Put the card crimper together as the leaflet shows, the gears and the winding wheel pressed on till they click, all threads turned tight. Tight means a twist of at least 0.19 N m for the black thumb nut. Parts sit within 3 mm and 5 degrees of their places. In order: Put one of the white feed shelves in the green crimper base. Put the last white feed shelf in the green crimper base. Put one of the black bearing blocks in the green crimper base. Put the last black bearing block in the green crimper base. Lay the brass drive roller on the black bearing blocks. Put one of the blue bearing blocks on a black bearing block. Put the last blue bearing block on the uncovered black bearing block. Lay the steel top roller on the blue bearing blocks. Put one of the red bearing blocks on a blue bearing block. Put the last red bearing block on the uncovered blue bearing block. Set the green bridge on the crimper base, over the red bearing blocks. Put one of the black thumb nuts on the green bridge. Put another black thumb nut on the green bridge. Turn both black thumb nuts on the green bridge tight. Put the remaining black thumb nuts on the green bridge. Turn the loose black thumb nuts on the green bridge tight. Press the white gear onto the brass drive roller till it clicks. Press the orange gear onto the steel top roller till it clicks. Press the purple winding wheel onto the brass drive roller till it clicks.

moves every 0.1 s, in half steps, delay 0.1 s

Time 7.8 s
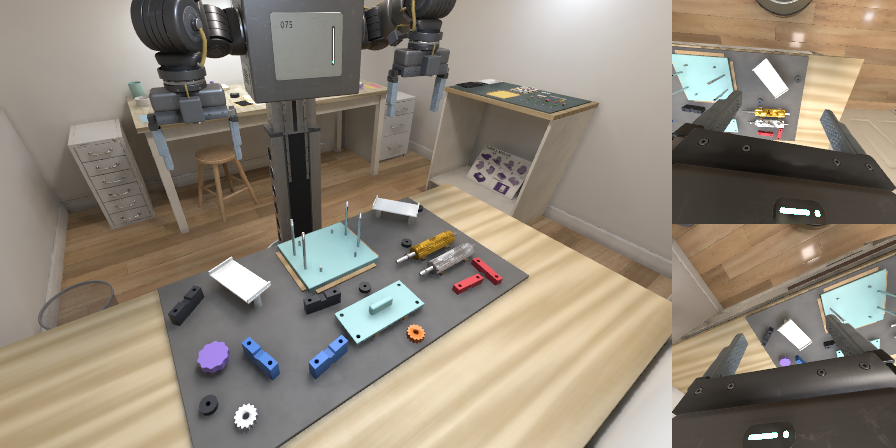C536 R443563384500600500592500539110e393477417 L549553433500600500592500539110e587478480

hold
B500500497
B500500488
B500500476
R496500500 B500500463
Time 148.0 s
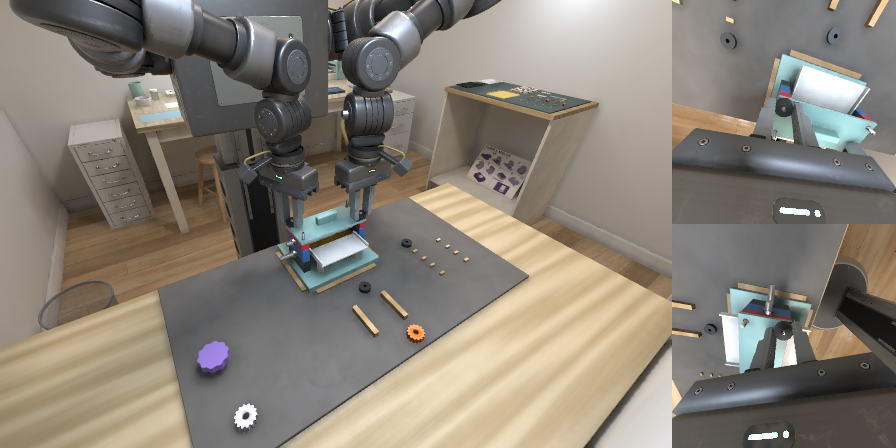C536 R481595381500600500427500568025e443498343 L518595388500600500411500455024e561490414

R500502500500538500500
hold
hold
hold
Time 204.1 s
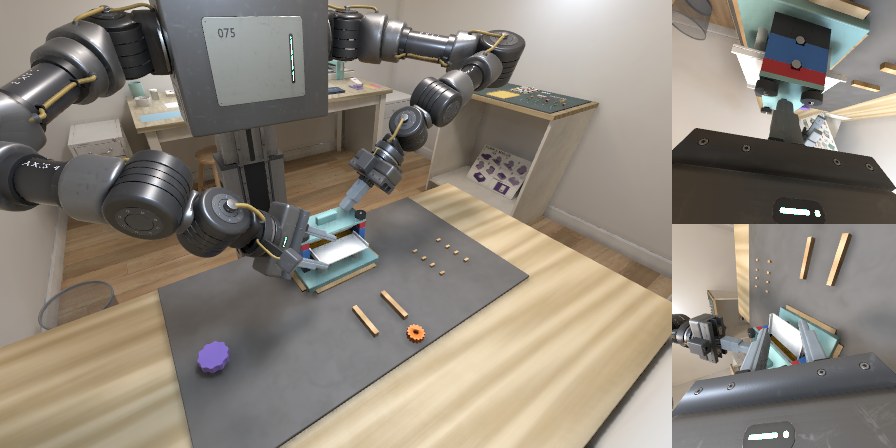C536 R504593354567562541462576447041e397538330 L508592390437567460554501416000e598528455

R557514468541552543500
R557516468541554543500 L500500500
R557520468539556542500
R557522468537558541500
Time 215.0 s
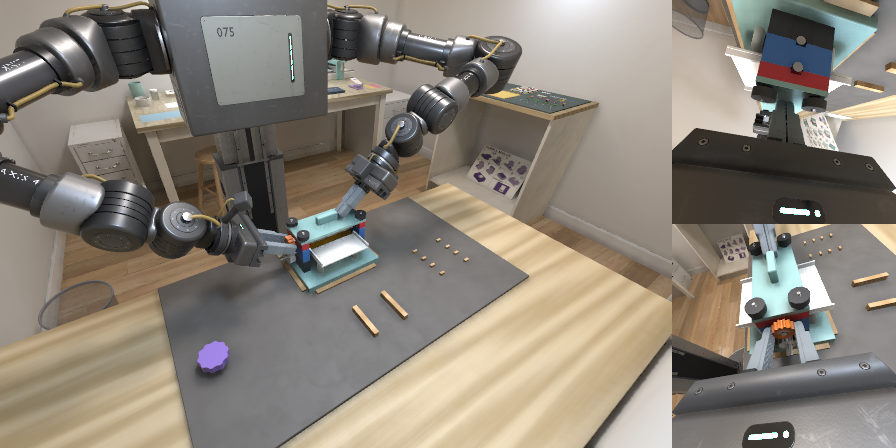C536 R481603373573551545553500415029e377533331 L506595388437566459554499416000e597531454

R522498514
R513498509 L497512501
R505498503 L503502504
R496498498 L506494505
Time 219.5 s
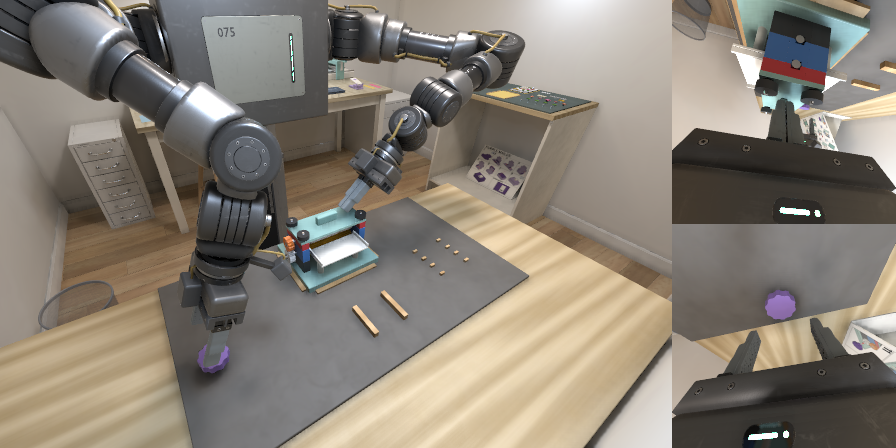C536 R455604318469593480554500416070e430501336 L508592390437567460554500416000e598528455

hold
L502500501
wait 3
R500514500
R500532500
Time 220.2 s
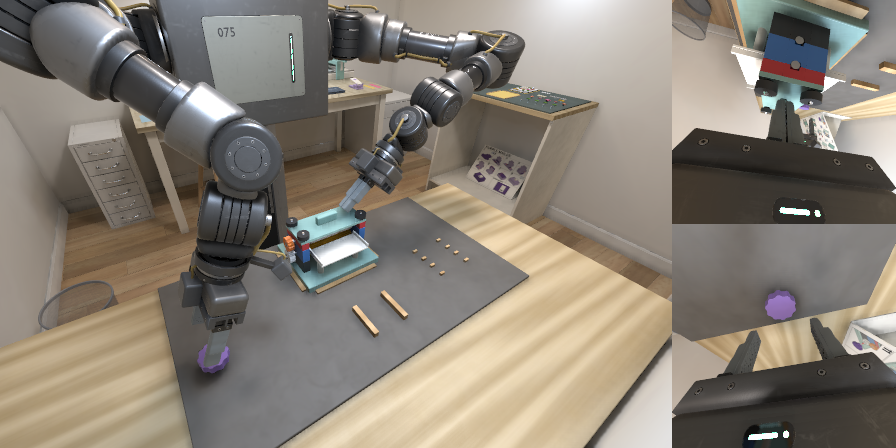C536 R455604318469593480554500416070e430501336 L508592390437567460554500416000e598528456

R499554502
R500562500
R500554500
R500538500
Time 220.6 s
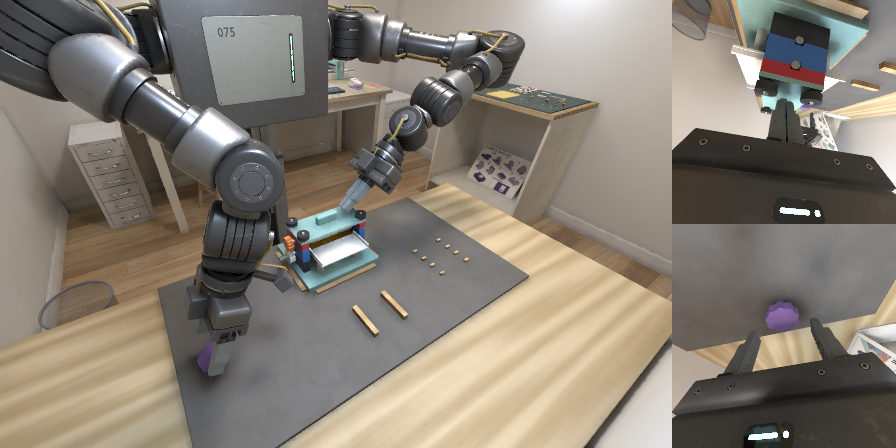C536 R455613318468593480554500416070e432507336 L508592390437567460554500416000e598528456

R502520501
R499510502 L499498502
R500504500
R500502500499500502460
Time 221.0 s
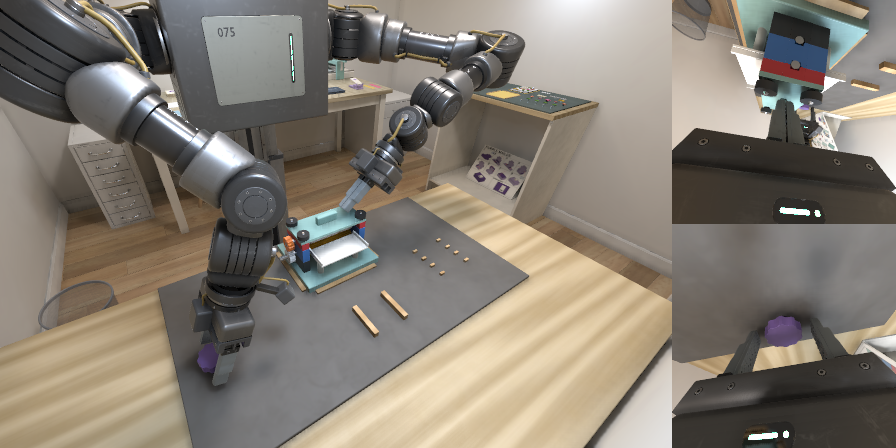C536 R455618318469593480554500416070e433511336 L508592390437567460554500416000e598528456

R500500500499500502460
R499500502500500500460
R500500500500500500460
R500500500500500500490
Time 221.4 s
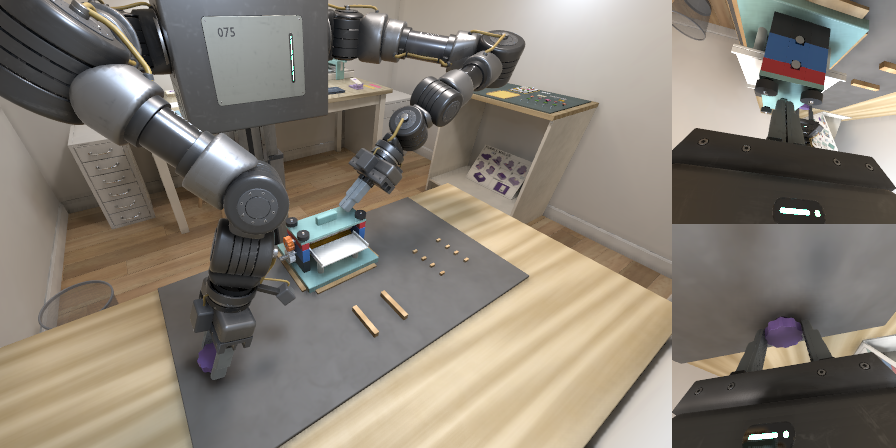C536 R455618318468593480554500416047e434512336 L508592390437567460554500416000e598528456

R500500500500500500490
R500496500501500498490
R501484503502500496500
R502470510505500491500
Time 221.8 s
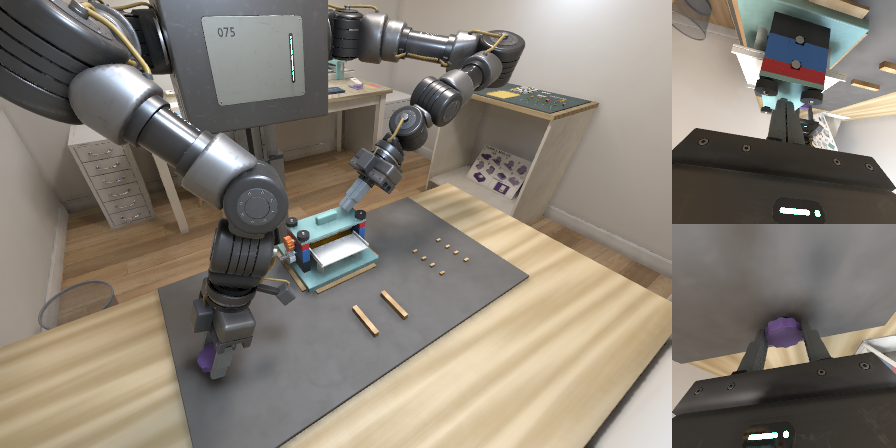C536 R455618318468593480554500416046e433511336 L508592390437567460554500416000e598528456

R510464534515500474500e422474476
R518468558529500456500e372484464
R523482574538500443500
R526494581541500436500
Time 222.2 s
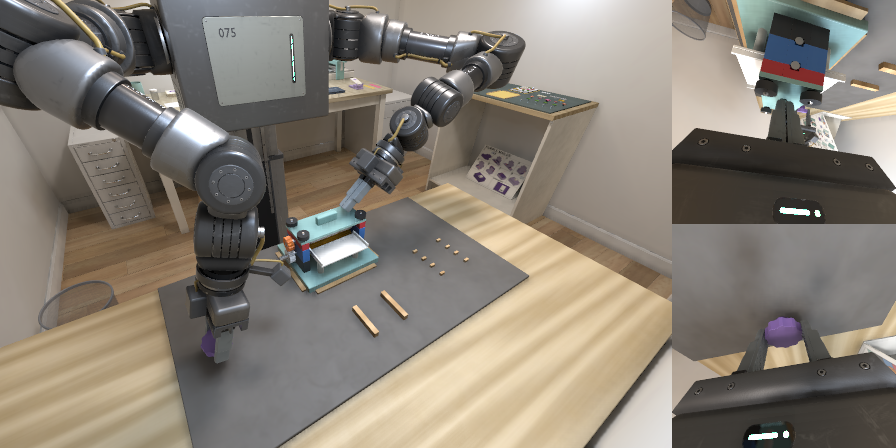C536 R457613323482598488554500416046e421507332 L509592390437567460554500416000e598528456

R526502585543502432500
R530500587544502430500
R530498587544500430500
R526496585543500432500
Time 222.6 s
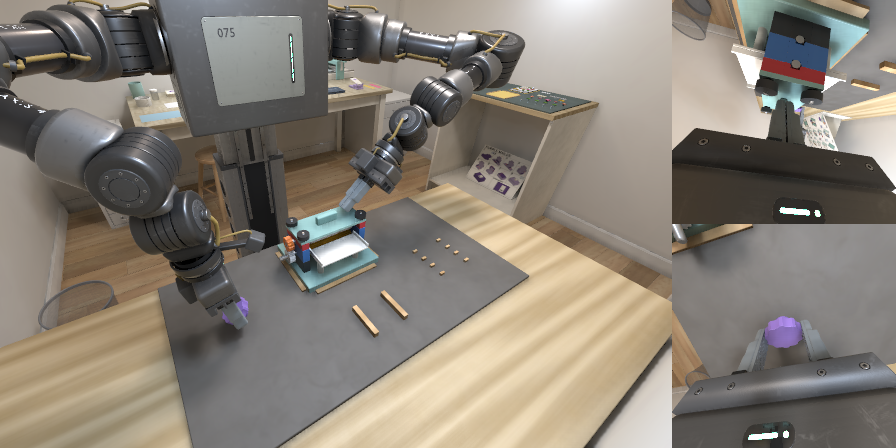C536 R462612338523596514553500415046e392515329 L508592390437567460554500416000e598528456

R525494584543500432500
R524492582543500432500e402590534
R523490579541500433500e424588535
R519490573538502438500e444586535
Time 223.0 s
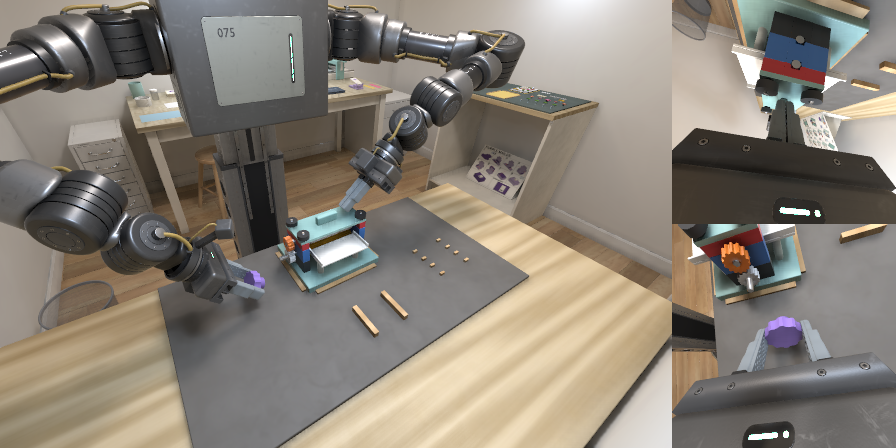C536 R467611356563567540553500416046e367534334 L508592390437567460554500416000e598528456

R512498556529502452500e468574528
R507506535521500468500
R503510517511500483500
hold
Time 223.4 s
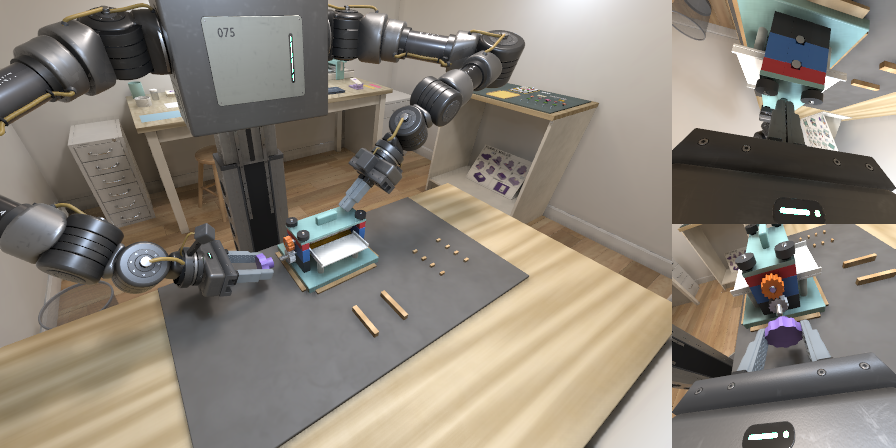C536 R469610365578539549553500415046e363545338 L508592390437567460554500416000e598528456

hold
hold
R505498503499500502500
R511498505
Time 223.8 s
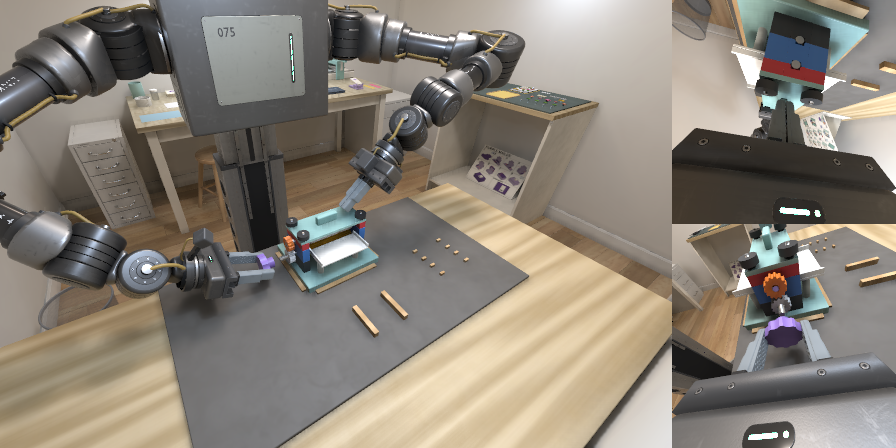C536 R469611366579538549553500415046e363545339 L508592390437567460554500416000e598528456

R514498507496498503500
R514498507
R512498506 L500500500
R508500506
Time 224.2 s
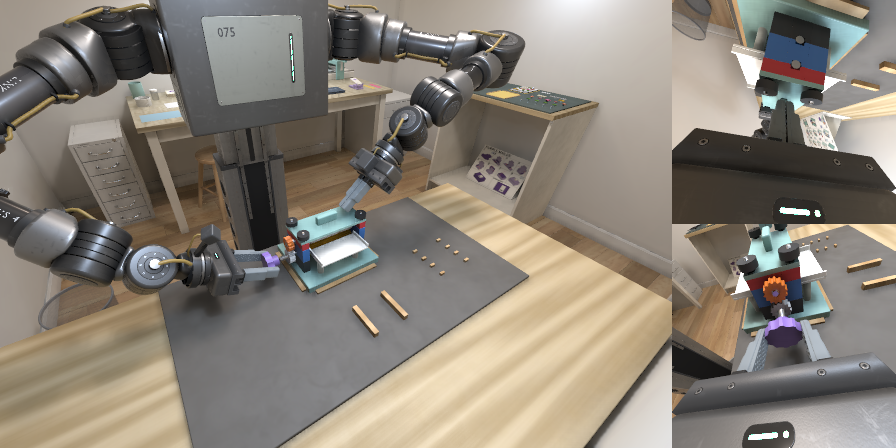C536 R472611367578539549554500416046e365545338 L508592390437567460554500416000e598528456

R506502505
R506502505
R507502504
R507502504
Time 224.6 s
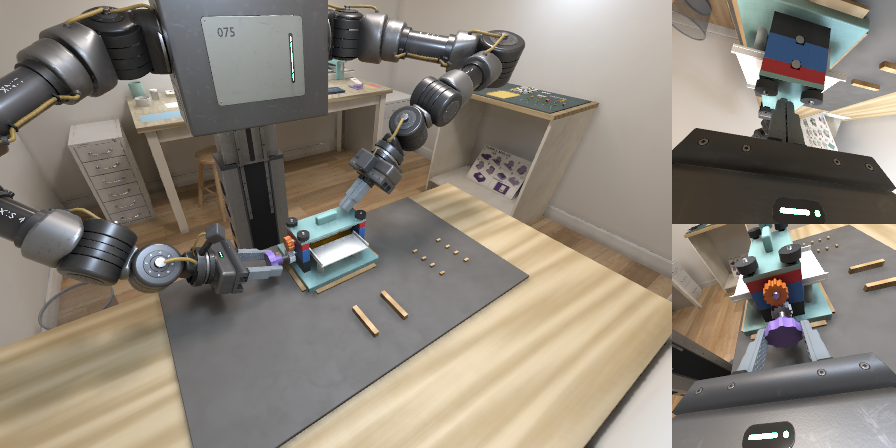C536 R473611368578539549554500416046e366546338 L508592390437567460554500416000e598528456

R505500503
R504500504
hold
hold
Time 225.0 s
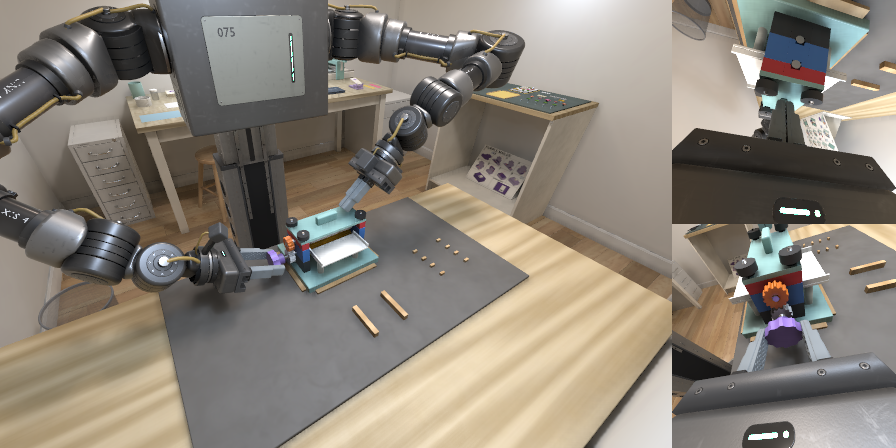C536 R474611368578539549554500416046e367546337 L508592390437567460554500416000e598528456

hold
R504498502 L496506498
R505500503 L493512496
L489518495
R502500501 L488520492
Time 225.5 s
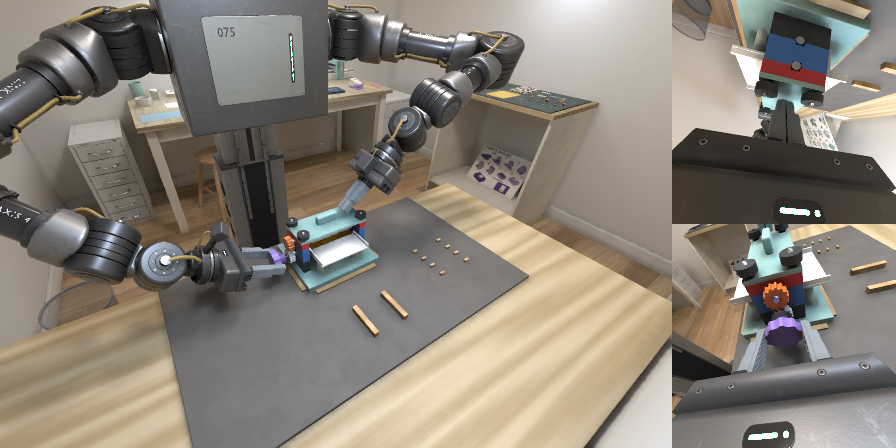C536 R475611369578539549554500416046e367546337 L507593390437567460554500416000e598529455

L488520492
R502500501 L489518495
R509500505 L492520498
R516500508
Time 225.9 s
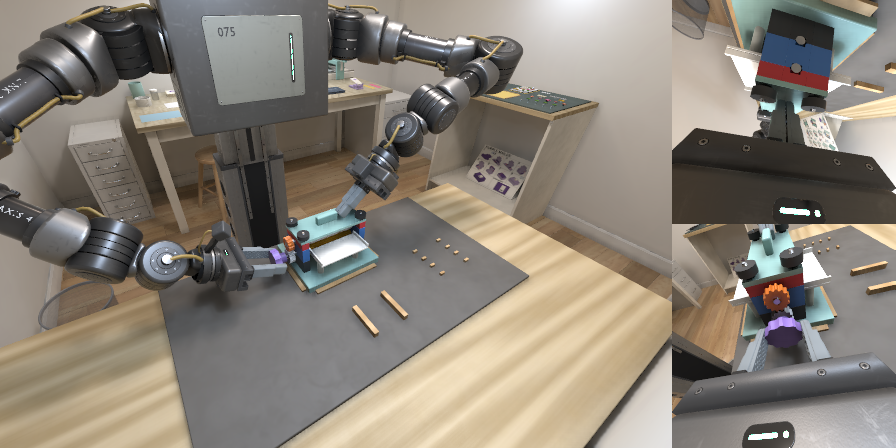C536 R475611369578540549554499416046e368547337 L506595389437566459554500416000e597531454

R520500510
R526500515
R526500515
R522500514 L495518497
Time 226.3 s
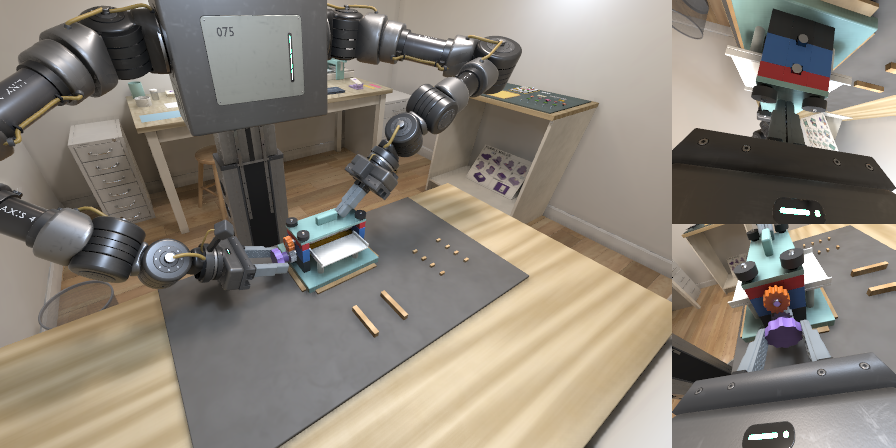C536 R476611370578540549553499415046e369547337 L506595389437566459554499416000e597531454

R515500510 L498512499
R507500504 L503502504
R498500499 L506494505
R492500494 L512486508
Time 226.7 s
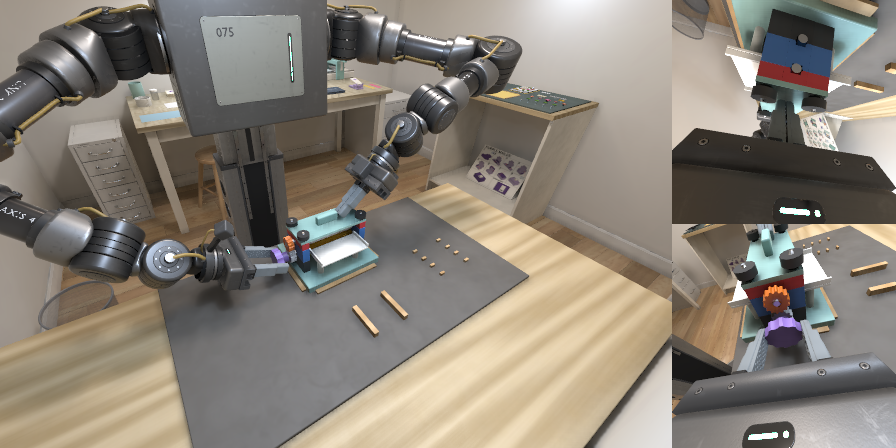C536 R476611370578539549553500415046e368547337 L506595389437566460554500416000e597531454

R489500495 L508484506
R491500495
hold
hold
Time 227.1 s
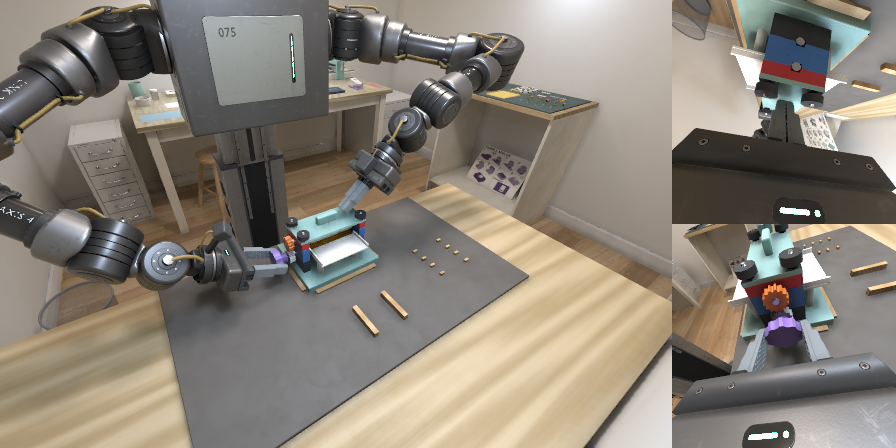C536 R475611369578539549554499416046e368547337 L508593390437567460554500416000e598529455

hold
hold
R500500500
R504500502500500500515 L498500499
hold
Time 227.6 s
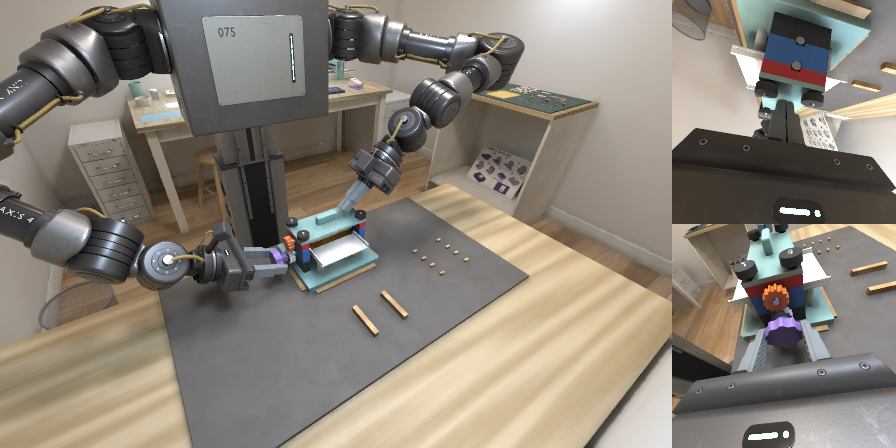C536 R475611369578539549554500416046e368547337 L508592390437567460554500416000e598529455

hold
R503500504
R499500502 L502498501
R488498494 L503488504
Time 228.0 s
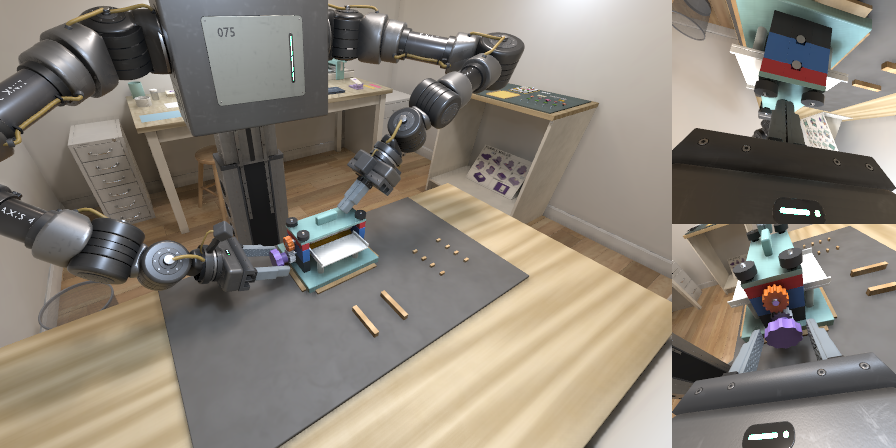C536 R476611369578539549553500415061e368547337 L507593390437567460554500416000e598529455

R472494484 L510474507500500500540
R454482472 L529462523500500500540
R437466466500500500540 L551454541500500500540e525454571
R431440467500500500540e432444515 L568450557500500500540e526452594
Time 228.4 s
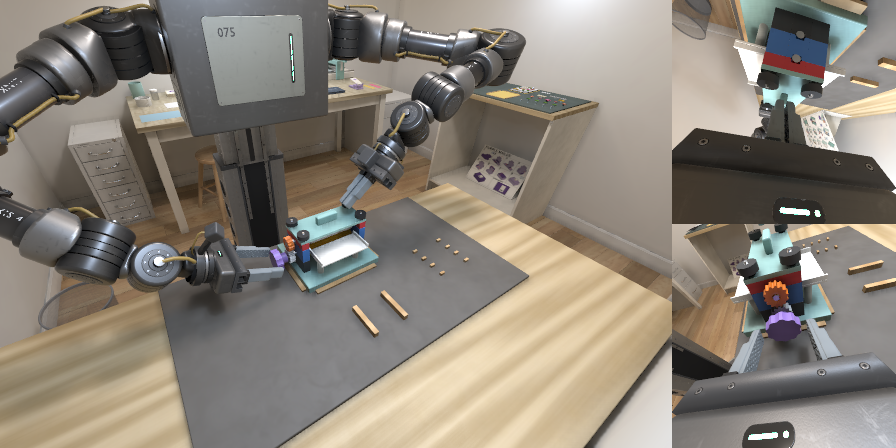C536 R470609366578539549553500415061e361543339 L511588392437567460554500416017e601524462

R431422472500500500540e430434518 L572446561500500500540
R437414475500500500540 L572446561500500500540
R440418476500500500527 L569450555500500500540
R453436483 L551462541500502500540
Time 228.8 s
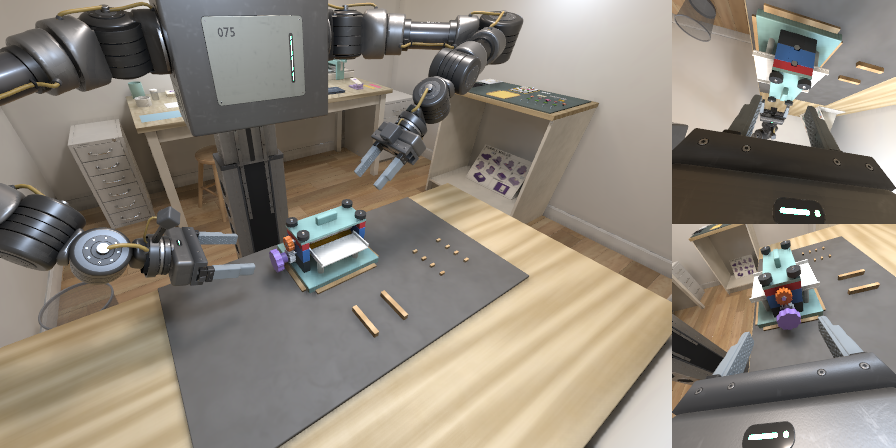C536 R459597361578539549553499415098e351534342 L523579402438567460554500416067e604518478

R466456487 L534474526500502500528
R484478492502498501500 L516488513
hold
L503500499
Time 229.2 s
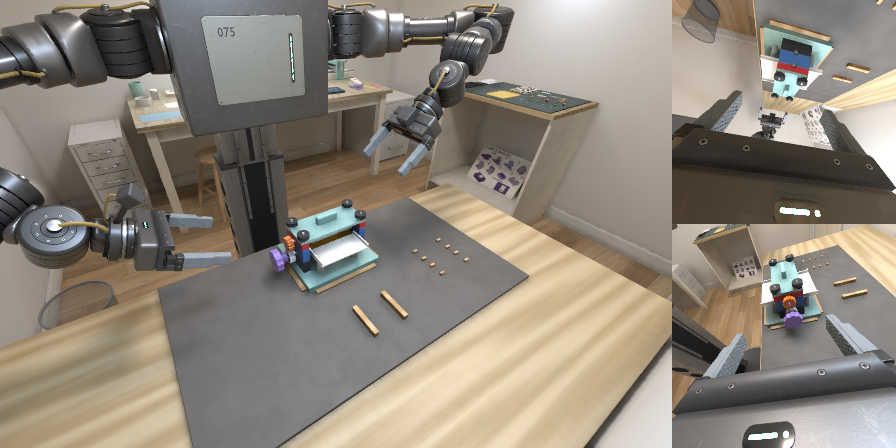C536 R452587358578540549553499415110e343528346 L530573408437567460554500416110e604515490

hold
hold
hold
hold
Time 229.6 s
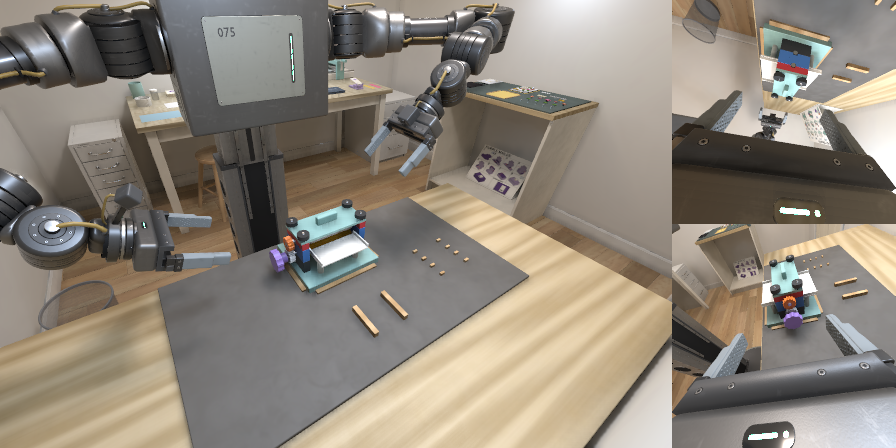C536 R452587358577540549554500416110e343528346 L530573408437567460553500415110e604515490

hold
hold
hold
hold
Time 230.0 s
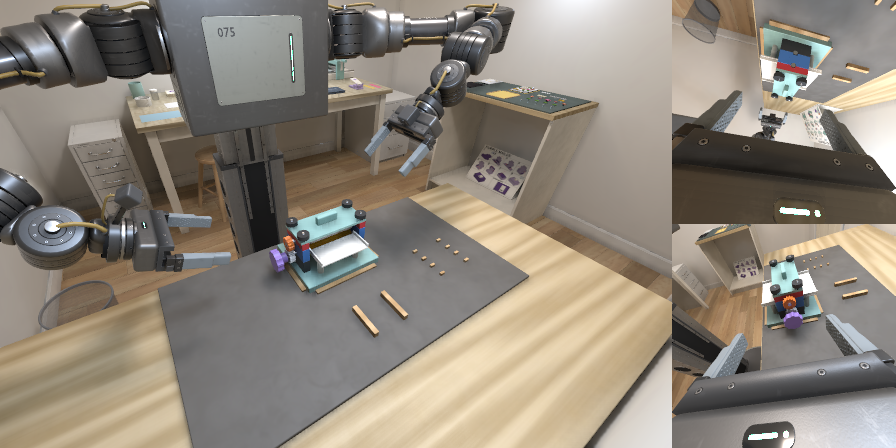C536 R452587358577540549554500416110e343528346 L530573408437567460553500415110e604515490

hold
hold
hold
hold
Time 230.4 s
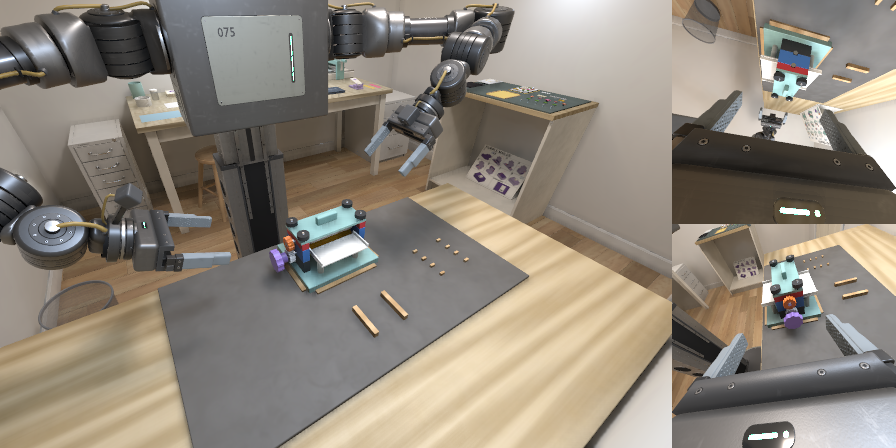C536 R452587358577540549554500416110e343528346 L530573408437567460553500415110e604515490

done
